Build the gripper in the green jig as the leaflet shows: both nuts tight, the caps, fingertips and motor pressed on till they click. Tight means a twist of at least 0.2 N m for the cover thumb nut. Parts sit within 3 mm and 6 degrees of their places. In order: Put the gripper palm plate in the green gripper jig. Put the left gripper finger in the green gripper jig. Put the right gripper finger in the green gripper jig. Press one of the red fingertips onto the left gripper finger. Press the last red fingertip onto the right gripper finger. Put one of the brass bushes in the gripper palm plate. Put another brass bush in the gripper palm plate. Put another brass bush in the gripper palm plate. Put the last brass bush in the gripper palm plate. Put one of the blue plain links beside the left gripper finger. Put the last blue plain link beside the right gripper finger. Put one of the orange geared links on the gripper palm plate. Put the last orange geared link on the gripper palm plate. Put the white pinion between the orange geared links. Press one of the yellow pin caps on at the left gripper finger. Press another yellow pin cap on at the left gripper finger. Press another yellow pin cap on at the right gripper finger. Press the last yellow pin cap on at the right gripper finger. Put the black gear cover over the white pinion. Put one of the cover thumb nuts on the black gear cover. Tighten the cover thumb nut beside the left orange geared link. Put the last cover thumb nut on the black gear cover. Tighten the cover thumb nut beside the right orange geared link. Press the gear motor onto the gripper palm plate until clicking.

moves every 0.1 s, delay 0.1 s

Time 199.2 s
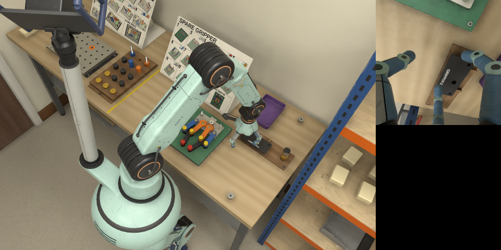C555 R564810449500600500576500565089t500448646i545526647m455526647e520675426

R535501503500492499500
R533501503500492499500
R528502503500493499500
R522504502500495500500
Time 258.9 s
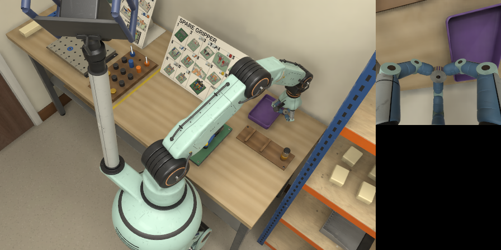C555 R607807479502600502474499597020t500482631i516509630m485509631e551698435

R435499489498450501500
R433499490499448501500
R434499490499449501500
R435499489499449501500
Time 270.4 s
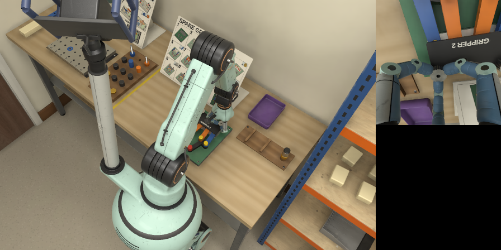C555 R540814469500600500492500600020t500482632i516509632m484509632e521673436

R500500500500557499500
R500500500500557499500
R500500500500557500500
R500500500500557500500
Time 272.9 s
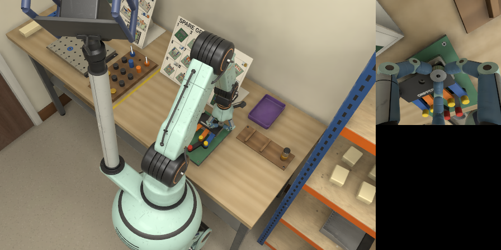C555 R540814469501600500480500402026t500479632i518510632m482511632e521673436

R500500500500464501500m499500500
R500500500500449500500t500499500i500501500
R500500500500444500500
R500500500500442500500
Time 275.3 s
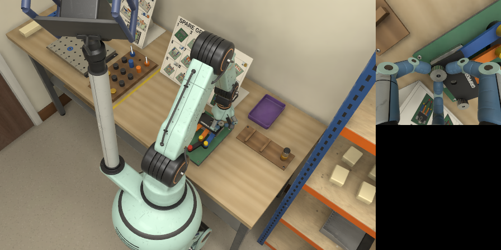C555 R540814469500600500400500510028t500478632i519511632m481511632e521673436

R500500500501443500500
R500500500500456500500
R500500500500479500500
hold
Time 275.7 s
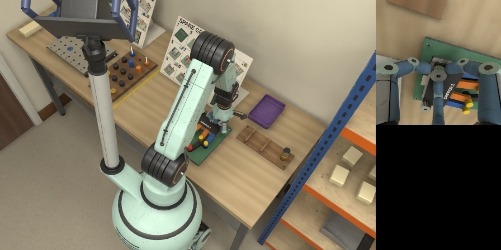C555 R540814469500600500423500436028t500478632i519511632m481511632e521673436

hold
hold
Rt500505500i496498500m504498500
hold
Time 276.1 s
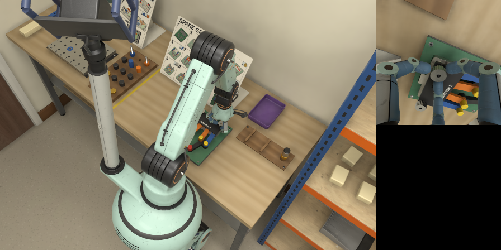C555 R540814469500600500426500433028t500478632i519511632m481511632e521673436

Ri496498500
Rt500500499i498499499m502499499
Rt500503497i494496495m507496495
Rt500507495i489493492m511494492
R500500500500513500500t500508495i488493491m512493491
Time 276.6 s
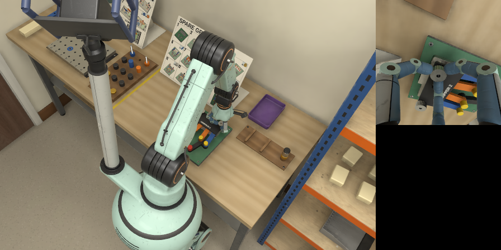C555 R540814469500600500426500433022t500481632i516509632m484509632e521673436

R500500500500536500500i489494493m511494493
R500500500500552500500
R500499500500556500500
R500499500500558500500m510493493
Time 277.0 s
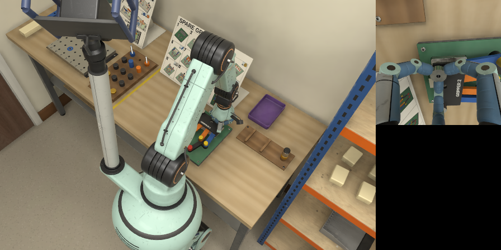C555 R540814469500600500401500483021t500482631i516509631m484509631e521673436

R500500500499557500500
R500500500499558500500
R500499500500557499500
R500499500500557499500
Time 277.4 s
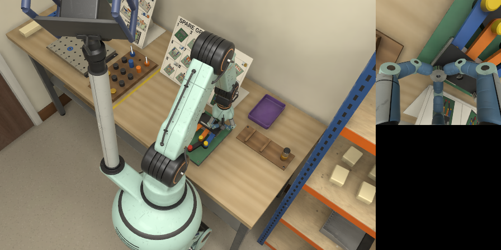C555 R540814469500600500424500564021t500482631i516509631m484509631e521673436

R500500500500558500500
R500500500500557500500
R500499500500557500500
R500499500500557500500
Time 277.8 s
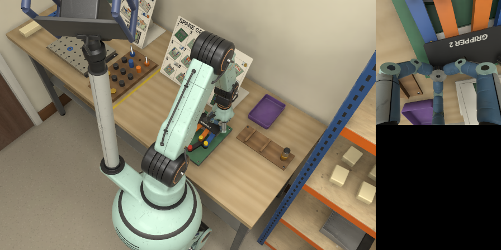C555 R540814469500600500499500600021t500481631i516509631m484509631e521673436

R501500500500558499500
R500500500500558499500
R500499500500558500500
R500499500500559500500
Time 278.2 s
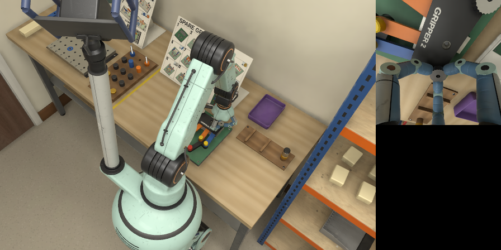C555 R540814469500600500576500565021t500481631i516509631m484509631e521673436

R500499500500558499500
R500499500500557499500
R500499500500557500500
R500500500500558500500
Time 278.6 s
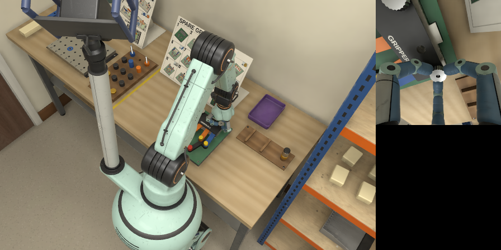C555 R540814469500600500599500483021t500481631i516509631m484509631e521673436

R500500500500557499500
R500499500500557499500
R500499500500558500500
R500499500500557500500
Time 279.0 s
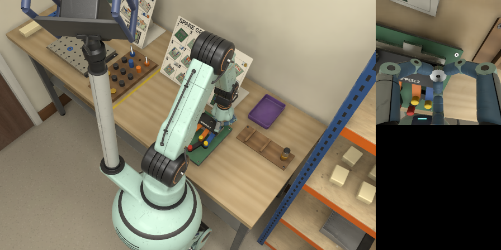C555 R540815469500600500551500414021t500481631i516509631m484509631e521673436

R500499500500558500500
R500499500500545500500
R500499500499521500500
hold
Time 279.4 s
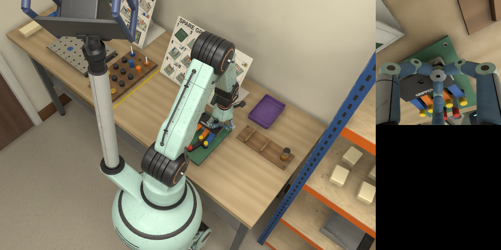C555 R540815469500600500481500402021t500481631i516509631m484509631e521673436

hold
hold
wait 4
R500498500t500504498i494497497m506497497
Rt500501500i499500500m501500500
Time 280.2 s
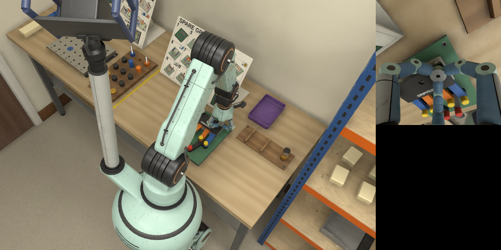C555 R540815469500600500480500402021t500482631i516509631m484509631e521674436

Rt500498500i502501500m498501500
Rt500497499
Rt500498499
R500500500
R500500500500487500500
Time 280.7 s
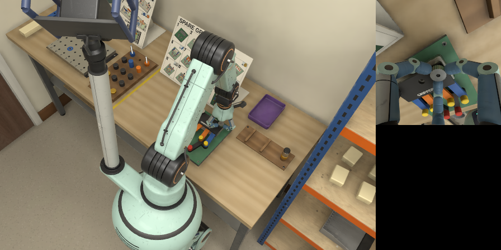C555 R540814469500600500480500402026t500479631i518510632m482510632e521673436

R500500500501464500500
R500500500501449500500
R500500500500444500500
R500500500500442500500
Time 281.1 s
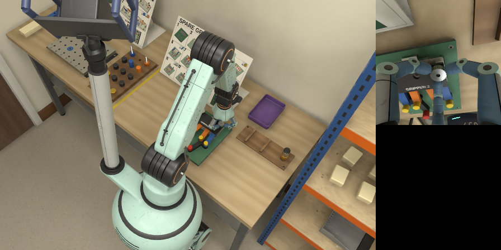C555 R540814469500600500525500403026t500478631i518510632m482510632e521673436

R500500500500442501500
R500500500500442501500
R500500500500443500500
R500500500500443500500
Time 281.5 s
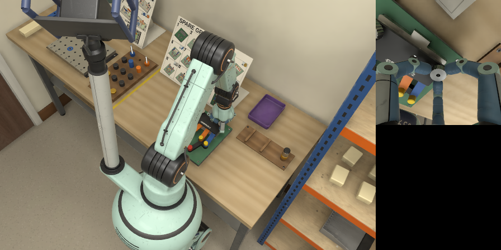C555 R540814469500600500591500458026t500478631i518510632m482510632e521673436

R500500500500443501500
R500500500500443501500
R500500500500443500500
R500500500500443500500
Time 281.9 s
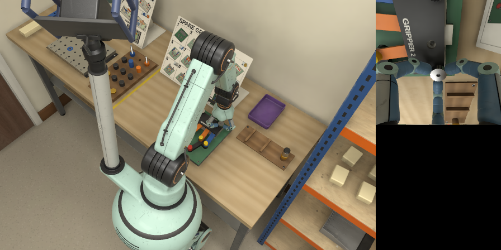C555 R540814469500600500591500541026t500478631i518510632m482510632e521673436

R500500500500443501500
R500500500500443501500
R500500500500443500500
R500500500500443500500
